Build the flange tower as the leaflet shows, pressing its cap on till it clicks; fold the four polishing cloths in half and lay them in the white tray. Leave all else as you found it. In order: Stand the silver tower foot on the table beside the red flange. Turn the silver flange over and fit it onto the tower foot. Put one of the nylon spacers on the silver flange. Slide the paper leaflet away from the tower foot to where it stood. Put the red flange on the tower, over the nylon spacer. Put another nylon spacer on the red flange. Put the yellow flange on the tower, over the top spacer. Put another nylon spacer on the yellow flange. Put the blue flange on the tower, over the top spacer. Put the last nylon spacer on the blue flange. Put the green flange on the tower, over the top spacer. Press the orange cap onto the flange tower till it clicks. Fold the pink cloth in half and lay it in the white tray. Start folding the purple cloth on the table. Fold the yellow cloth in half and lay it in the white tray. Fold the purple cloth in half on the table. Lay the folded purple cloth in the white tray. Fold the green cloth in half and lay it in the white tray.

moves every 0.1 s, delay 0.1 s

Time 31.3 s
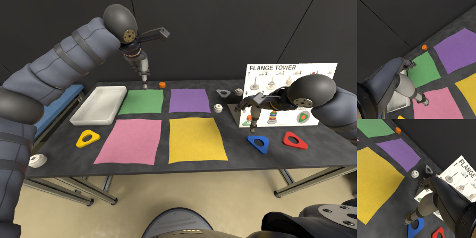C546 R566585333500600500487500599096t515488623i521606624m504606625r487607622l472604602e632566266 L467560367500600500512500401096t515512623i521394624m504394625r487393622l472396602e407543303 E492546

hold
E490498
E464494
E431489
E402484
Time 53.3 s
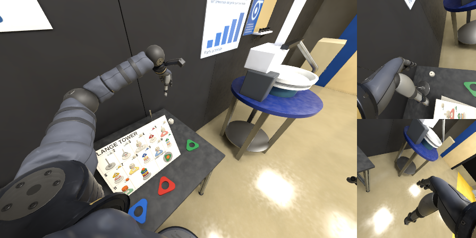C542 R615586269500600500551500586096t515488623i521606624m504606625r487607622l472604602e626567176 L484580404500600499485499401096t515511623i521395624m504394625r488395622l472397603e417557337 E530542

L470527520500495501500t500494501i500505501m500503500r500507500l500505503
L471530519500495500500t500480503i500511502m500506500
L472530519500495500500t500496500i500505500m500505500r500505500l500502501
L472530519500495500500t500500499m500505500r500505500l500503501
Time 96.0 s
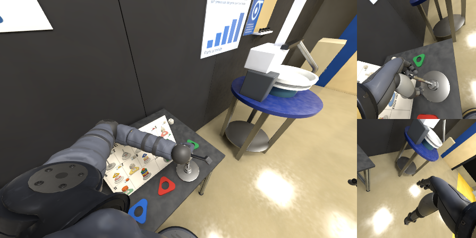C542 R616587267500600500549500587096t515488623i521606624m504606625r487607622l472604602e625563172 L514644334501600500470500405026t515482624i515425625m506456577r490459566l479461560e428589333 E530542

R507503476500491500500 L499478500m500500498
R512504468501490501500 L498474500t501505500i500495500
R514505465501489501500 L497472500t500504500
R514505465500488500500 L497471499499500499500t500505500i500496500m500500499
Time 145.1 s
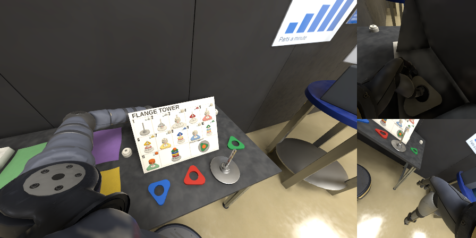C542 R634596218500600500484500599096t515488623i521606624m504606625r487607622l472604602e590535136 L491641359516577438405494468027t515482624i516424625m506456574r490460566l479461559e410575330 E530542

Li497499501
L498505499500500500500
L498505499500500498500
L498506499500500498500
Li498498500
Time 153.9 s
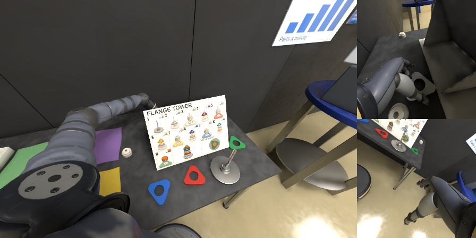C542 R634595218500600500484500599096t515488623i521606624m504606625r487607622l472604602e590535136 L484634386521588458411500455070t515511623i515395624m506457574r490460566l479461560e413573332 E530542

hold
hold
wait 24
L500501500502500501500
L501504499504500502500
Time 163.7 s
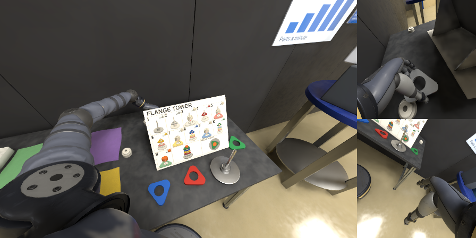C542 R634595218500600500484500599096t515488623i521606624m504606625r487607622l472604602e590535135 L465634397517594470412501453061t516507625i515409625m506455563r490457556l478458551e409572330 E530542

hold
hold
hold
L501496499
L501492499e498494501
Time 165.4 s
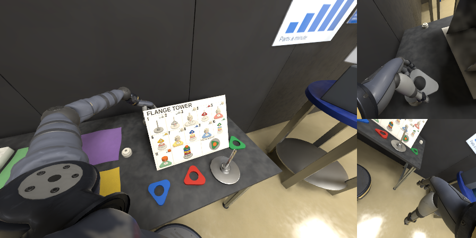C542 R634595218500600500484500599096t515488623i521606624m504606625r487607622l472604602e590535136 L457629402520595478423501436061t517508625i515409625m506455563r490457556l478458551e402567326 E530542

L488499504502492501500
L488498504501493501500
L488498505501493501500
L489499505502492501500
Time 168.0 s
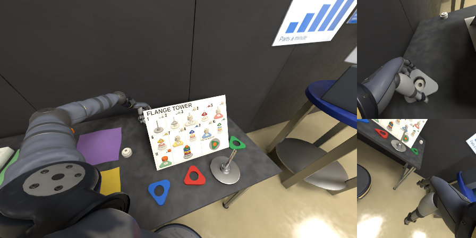C542 R634595218500600500484500599096t515488623i521606624m504606625r487607622l472604602e590535135 L448633406522597487439503421061t515508624i515409625m506455563r490457556l478458551e397566322 E530542

L499504500
L499503500
L500503499
L500502499
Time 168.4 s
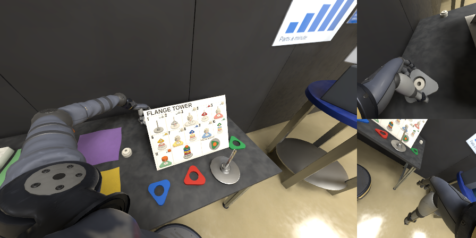C542 R634595218500600500484500599096t515488623i521606624m504606625r487607622l472604602e590535135 L448636406522597487439503421061t516508624i515409625m506455563r490457556l478458551e398567322 E530542

L500501499
L500500500
L500501500
hold
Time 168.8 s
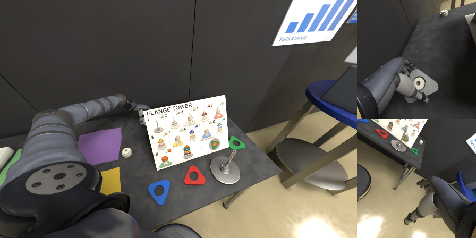C542 R634595218500600500484500599096t515488623i521606624m504606625r487607622l472604602e590535136 L448637406522597487439503421061t517508624i515409625m506455563r490457556l478458551e398567323 E530542

L500502500
L500503500
L500504499
L500499500
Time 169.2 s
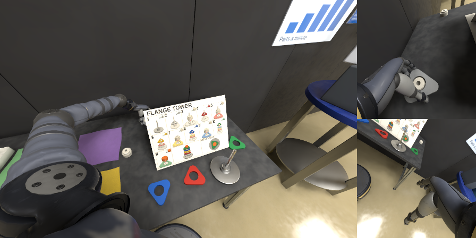C542 R634595218500600500484500599096t515488623i521606624m504606625r487607622l472604602e590535136 L448637406522597487439502421061t517508624i515409625m506455563r490457556l478458551e398568323 E530542

Lt499470503
hold
hold
hold
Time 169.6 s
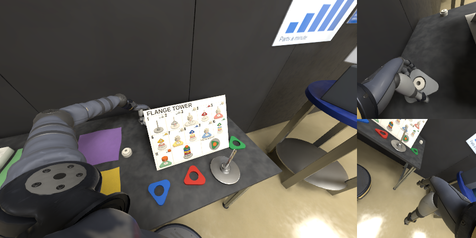C542 R634595218500600500484500599096t515488623i521606624m504606625r487607622l472604602e590535136 L448637406521597486439502421061t517508624i515409625m506455563r490457556l478458551e398568323 E530542

hold
L501501499t499482503i501520500
Lt500497501i500503501
Lt500501500i500499500
Lt501502499i500498500
Lt501502499i500497500
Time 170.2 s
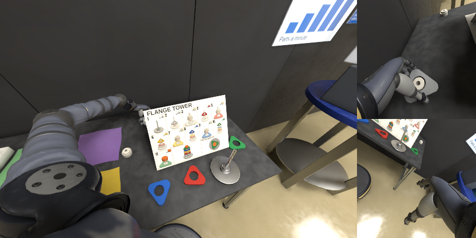C542 R634595218500600500484500599096t515488623i521606624m504606625r487607622l472604602e590535136 L448637406521597487439502421064t516510624i515407625m506455563r490457556l478458551e398568323 E530542

L500500500i500493500m500501502r500501501l500501501
Lt500502500i500488498m500501505r500501502l500500503
Lt498501500i500491498m500500506r500502506l500501504
Lt498501500m500500506r500501504l501503504
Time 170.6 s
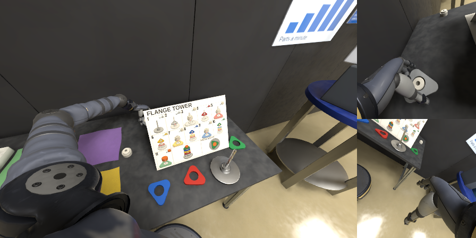C542 R634595218500600500484500599096t515488623i521606624m504606625r487607622l472604602e590535136 L448637406521597487439502421071t517512623i515397625m506456566r490458557l478459553e398568323 E530542

Lm500500506r500503504l501502505
Lm500501505r500502503l500500503
Lr500501503l500499503
Lr500500502l500500502
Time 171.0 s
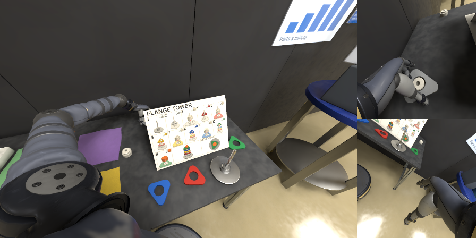C542 R634595218500600500484500599096t515488623i521606624m504606625r487607622l472604602e590535136 L448637406521597487439503421072t515512623i515394624m506456573r490461563l478460558e398568323 E530542

Lm500500501r500500502
Lr500500502
Lr500499501l501500500
Lr500499501
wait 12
L500496500
L500492500
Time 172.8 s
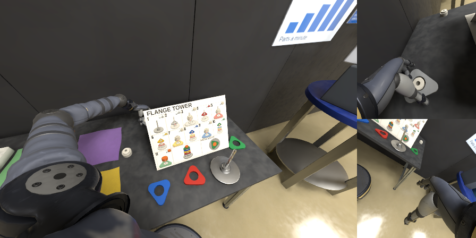C542 R634595218500600500484500599096t515488623i521606624m504606625r487607622l472604602e590535136 L448637406521597487439502421072t515512623i515394624m506456574r490460566l479460559e398568323 E530542

L500488500
L500487499500499500500
L499490499500494502500
L499495498500488503500
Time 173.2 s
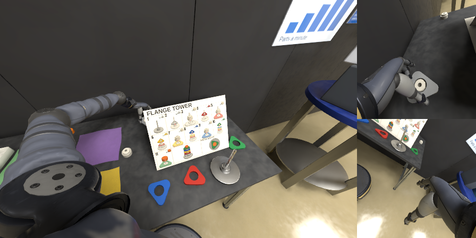C542 R634595218500600500484500599096t515488623i521606624m504606625r487607622l472604602e590535136 L448632406521597487441502419072t515512623i515394624m506456574r490460566l479460559e397566322 E530542

L500497497500485504500
L500498496500485504500
L500498497500485504500
L500499497500485504500
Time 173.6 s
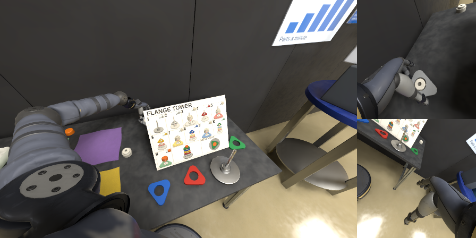C542 R634595218500600500484500599096t515488623i521606624m504606625r487607622l472604602e590535136 L447631405518598491459499409072t515512623i515394624m506456574r490460566l479460559e393562319 E530542

L500498497501485504500
L500498497500484504500
L500498497500484504500
L500498497500485505500
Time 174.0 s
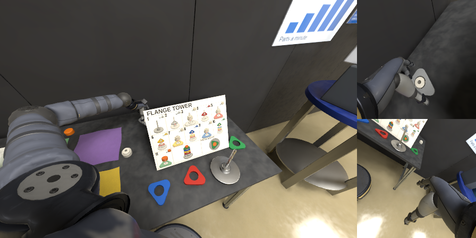C542 R634595218500600500484500599096t515488623i521606624m504606625r487607622l472604602e590535136 L447630403514599495482498402072t515512623i515394624m506456574r490460566l479460559e392561318 E530542

L500498498500485505500
L500498498500484504500
L500498497501484504500
L500498497501485504500
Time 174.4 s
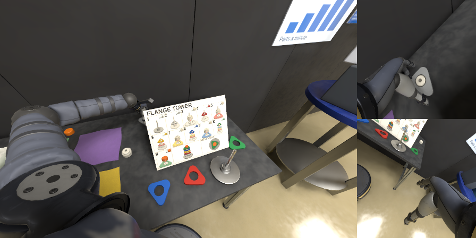C542 R634595218500600500484500599096t515488623i521606624m504606625r487607622l472604602e590535136 L447630402508600498505498400072t515512623i515394624m506456574r490460566l479460559e393561319 E530542

L500498497500485504500
L500498498500485504500
L500499499500489504500
L500500499500493503500
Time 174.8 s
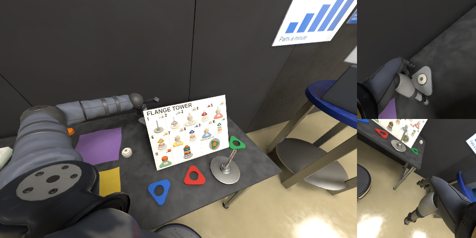C542 R634595218500600500484500599096t515488623i521606624m504606625r487607622l472604602e590535136 L446629401502600500527500404072t515512623i515394624m506456574r490460566l479460559e395562321 E530542

L500500499500496501500
hold
hold
hold
hold
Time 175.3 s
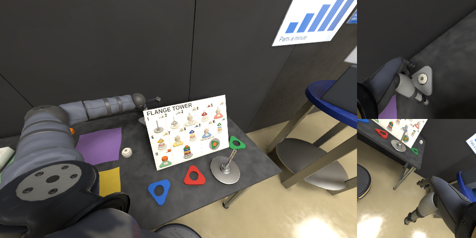C542 R634595218500600500484500599096t515488623i521606624m504606625r487607622l472604602e590535136 L446629401500600500532500405072t515512623i515394624m506456574r490460566l479460559e396563322 E530542

hold
L500501500
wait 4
Li501500500m500500502
Li503500500m499498515
Li506500500m498485536
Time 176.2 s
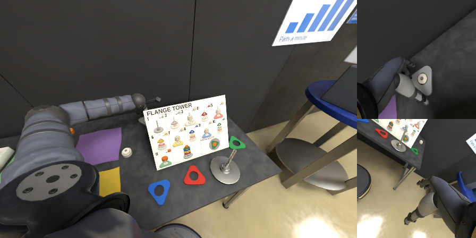C542 R634595218500600500484500599096t515488623i521606624m504606625r487607622l472604602e590535136 L446629401500600500532500405072t515512623i516395624m506456576r490460566l479460559e397563322 E530542

Li507499501m499453547
Lm501442535
Lm502457514
Lm501476501
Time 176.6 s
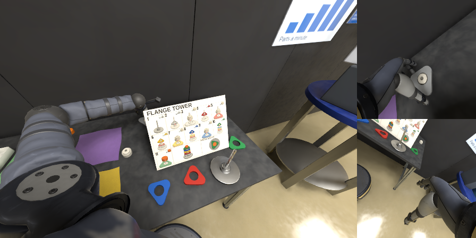C542 R634595218500600500484500599096t515488623i521606624m504606625r487607622l472604602e590535136 L446629401500600500532500405096t515512623i523394624m505408626r490460566l479460559e397563322 E530542

hold
Lm500495500
L500501500
L500503500
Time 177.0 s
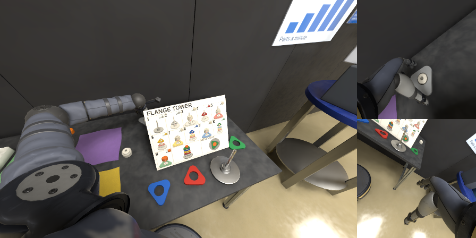C542 R634595218500600500484500599096t515488623i521606624m504606625r487607622l472604602e590535136 L446629401500600500532500405096t515512623i523394624m506394625r490460566l479460559e397563322 E530542

L500506500
L500507500
L501507500
L501507500499499501500
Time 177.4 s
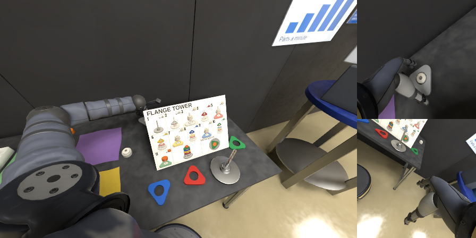C542 R634595218500600500484500599096t515488623i521606624m504606625r487607622l472604602e590535136 L446631401500600500532500405096t515512623i523394624m506394625r490460566l479460559e397564322 E530542

L500508499e503499503
L500508499500500500500
L500507500
L500508500
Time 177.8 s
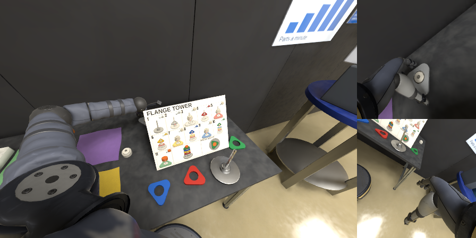C542 R634595218500600500484500599096t515488623i521606624m504606625r487607622l472604602e590535136 L447635401500600500532500405096t515512623i523394624m506394625r490460566l479460559e398564323 E530542

L500506500
L500504500
L500503500
hold
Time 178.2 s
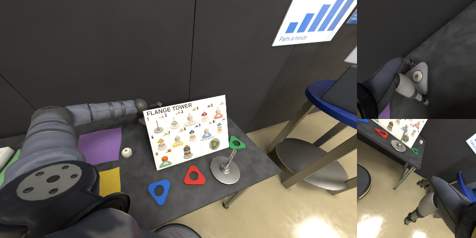C542 R634595218500600500484500599096t515488623i521606624m504606625r487607622l472604602e590535136 L447637401500600500532500405096t515512623i523394624m506394625r490460566l479460559e398565324 E530542

hold
L500499500
hold
hold
L500499500
hold
L500499500
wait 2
Lt500495502i500510502m500505500
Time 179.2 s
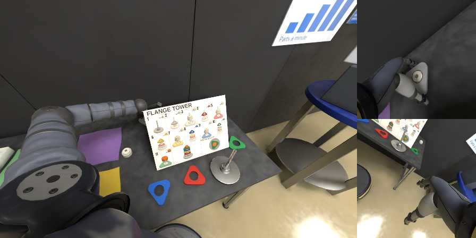C542 R634595218500600500484500599096t515488623i521606624m504606625r487607622l472604602e590535136 L447637401500600500532500405096t515512623i523394624m506394625r490460566l479461559e398565324 E530542

hold
Lt500495501
Lt500495501i500500501m500505500
Li500499500
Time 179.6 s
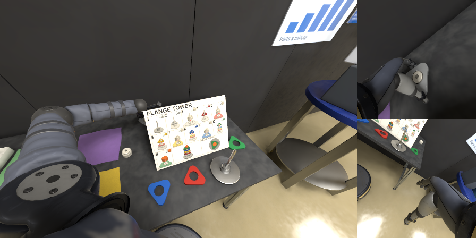C542 R634595218500600500484500599096t515488623i521606624m504606625r487607622l472604602e590535135 L447637401500600500532500405093t515508624i524400625m506399625r490460566l479460559e398565323 E530542

Lt500501500m501500500
Lt500493502i500508501m500504500
Lt500480503i499513502m500511500r500500497l500500498
Lt500467503i499518502m499517500
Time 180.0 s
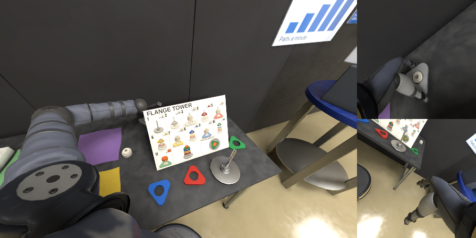C542 R634595218500600500484500599096t515488623i521606624m504606625r487607622l472604602e590535136 L447637401500600500532500405091t515506625i524400626m506400625r490460566l479461559e398565324 E530542

Lt501467502i499517502r500500497l501500497
Li499516502r500500497
Li499516501r500500497l501500498
Lr500500497l500500498
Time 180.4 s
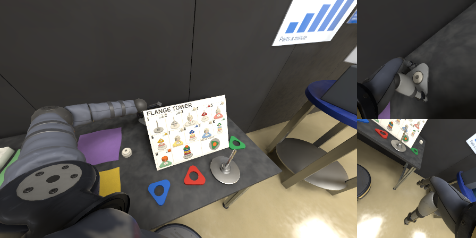C542 R634595218500600500484500599096t515488623i521606624m504606625r487607622l472604602e590535136 L447637401500600500532500405088t515505625i523401626m506402626r490460562l479460556e398565324 E530542

hold
Lr500500497l500500498
hold
Lr500499498l500499498
L500500500
L500497500
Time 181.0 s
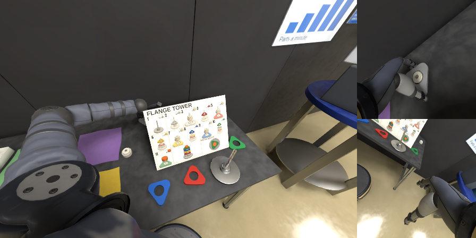C542 R634595218500600500484500599096t515488623i521606624m504606625r487607622l472604602e590535136 L447637401500600500532500405088t515504625i523402626m506401625r491460558l479460553e398565324 E530542

L500493500r499499499l500499499
L500488500
L500484500
L500483500t501469502r500498499l500499499
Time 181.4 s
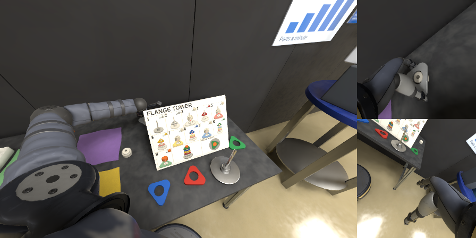C542 R634595218500600500484500599096t515488623i521606624m504606625r487607622l472604602e590535135 L447635401500600499532499405088t515504625i523402626m506402625r490459557l478459552e398564323 E530542

L500482500
L500483500
L500485500
L500489500
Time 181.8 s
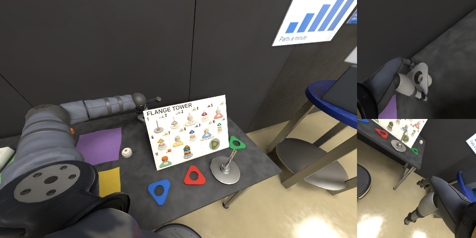C542 R634595218500600500484500599096t515488623i521606624m504606625r487607622l472604602e590535135 L447628401500600500532500405088t515504625i523402626m506402626r490457556l478458551e397563322 E530542

L501492500
hold
hold
hold
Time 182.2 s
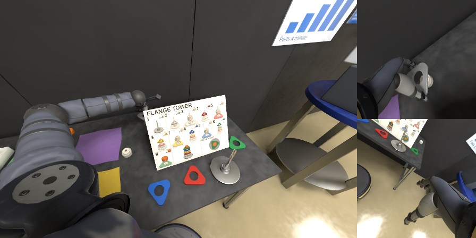C542 R634595218500600500484500599096t515488623i521606624m504606625r487607622l472604602e590535135 L447625401500600500532500405088t515504625i523402626m506402626r490457556l478458551e397562322 E530542

hold
L500498499
hold
L500499499
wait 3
B500500502
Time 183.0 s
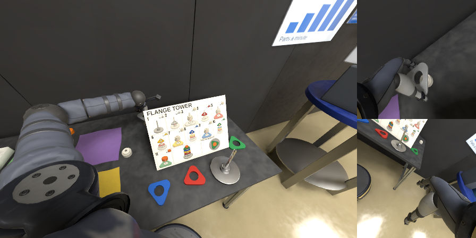C542 R634595218500600500484500599096t515488623i521606624m504606625r487607622l472604602e590535135 L447625401500600500532500405088t515504625i523402626m506402626r490457556l478458551e397562322 E530542

B500500510
B500500524
L498498500 B500500539
R499500501 B500500551
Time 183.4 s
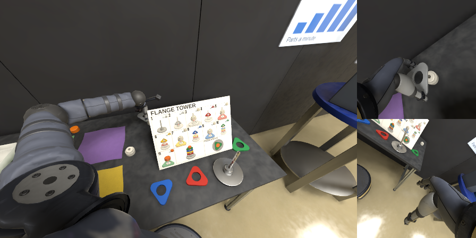C542 R633596218500600500484500599096t515488623i521606624m504606625r487607622l472604602e588535134 L447625401500600500532500405088t515504625i523402626m506402626r490457556l478458551e398562324 E530542

L498499500 B500500561
R500500501 L499499499 B500500568
B500500572
L499498499 B500500573
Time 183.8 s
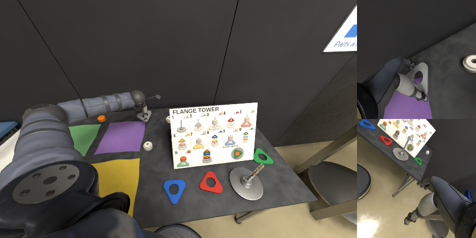C542 R634596218500600500484500599096t515488623i521606624m504606625r487607622l472604602e588535133 L446625401500600500532500405088t515504625i523402626m506402626r490457556l478458551e399562325 E530542

B500500570
B500500564
B500500555
L502498499t500470502i500516502m500515500 B500500545
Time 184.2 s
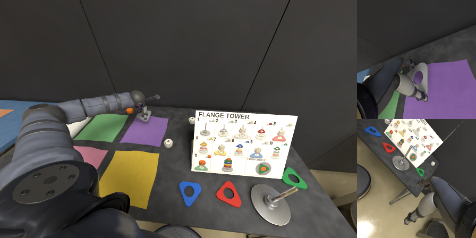C542 R634595218500600500484500599096t515488623i521606624m504606625r487607622l472604602e589535133 L446625401500600500532500405088t515504625i523402626m506402626r490457556l478458551e398562324 E530542

R500500498 B500500532
L502498500 B500500517
R501500498 L503498500
R501500498
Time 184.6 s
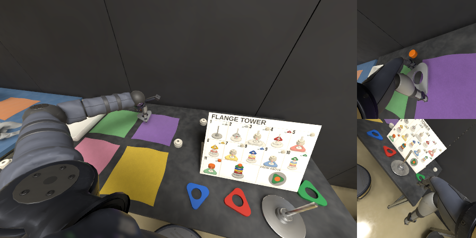C542 R634595218500600500484500599096t515488623i521606624m504606625r487607622l472604602e590535135 L446625401500600500532500405088t515504625i524402626m506402626r490457556l478458551e396562322 E530542

hold
hold
hold
hold
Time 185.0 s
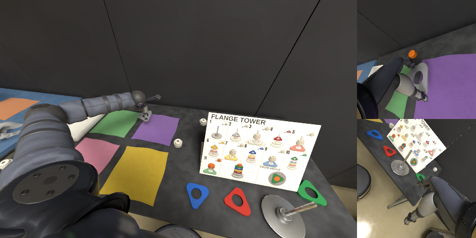C542 R634595218500600500484500599096t515488623i521606624m504606625r487607622l472604602e590535135 L447625401500600500532500405088t515504625i524402626m506402626r490457556l478458551e396562322 E530542

Rr500499500
Ri501500500m501500500r500480501l501492504
Ri502500500r501448487l503463506
Rm502500500r502437457l507439486
Ri502500500r502457447l506445457
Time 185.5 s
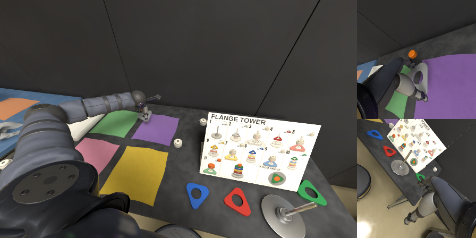C542 R634595218500600500484500599096t515488623i522605624m505606625r488584622l473593607e590535135 L447625401500600500532500405088t515504625i524402626m506402626r490457556l478458551e396562322 E530542

Rr502485460l505472453
Rr501498486l501496471
Rr500500498l500501491
R499500500r500500498l500501497 L501498499
